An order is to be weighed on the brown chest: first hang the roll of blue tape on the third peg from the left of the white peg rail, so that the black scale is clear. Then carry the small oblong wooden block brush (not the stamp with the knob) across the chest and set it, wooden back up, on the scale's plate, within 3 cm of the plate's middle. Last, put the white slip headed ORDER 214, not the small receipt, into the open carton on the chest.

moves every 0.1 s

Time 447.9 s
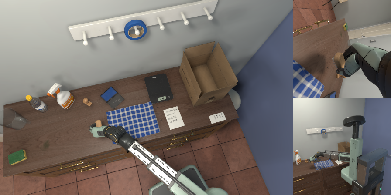C568 R431818332482577561404500473029t516526624i521570625m504570625r487565622e483774295

R550494546501516500500
R550497546501516500500
R550499547500516500500
R551499547500516500500
R551499547500516499500
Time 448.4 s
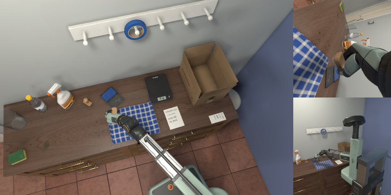C568 R453817353497577564400500496029t515526624i521570625m504570625r487565622e497773305

R551499546500516499500
R550500546500516499500
R550500547500516500500
R550500547501516500500
R551499547501516500500
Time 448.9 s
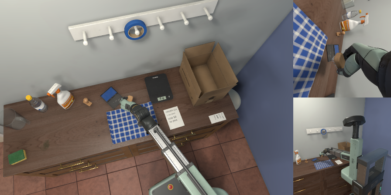C568 R476817373513577562402500520029t515526624i521570625m504570625r487565622e510773317

R550499546501516500500
R550499547500516500500
R550500547500516500500
R551502547500516499500
R550506547500516499500
